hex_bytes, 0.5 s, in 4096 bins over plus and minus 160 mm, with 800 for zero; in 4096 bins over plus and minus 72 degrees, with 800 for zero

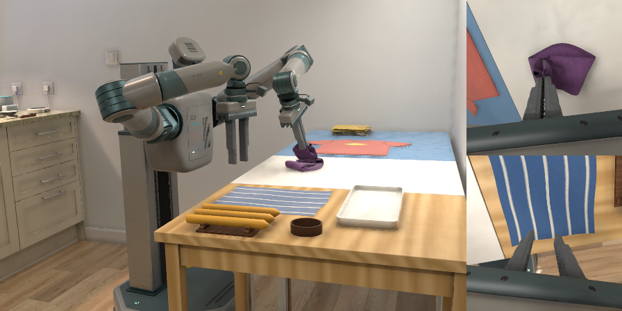R 5 272 1448, 0 100 0, -64 0 -77, 40. L 242 300 1819, 28 89 36, -51 45 -73, 3. Base. Camera 1183, -1 18 98, 100 3 0

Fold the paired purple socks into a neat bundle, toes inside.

800800800800800800AF87FDA1B8BB8A180F84EFEF800800800
